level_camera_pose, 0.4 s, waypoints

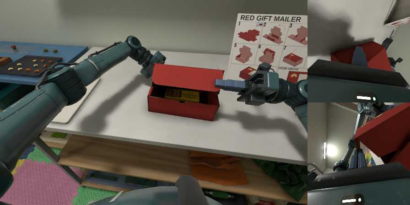R 187 235 330, -98 0 21, 10 86 50, 2. L 68 349 521, 75 64 -16, 63 -77 -14, 0. Base. Head 12 43. Camera 393, 0 68 73, 100 0 0
R547559333402500521510586550002 L517587380575564484563423486000 B500500500 E500500

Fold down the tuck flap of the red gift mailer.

R547562334402500521515568572000
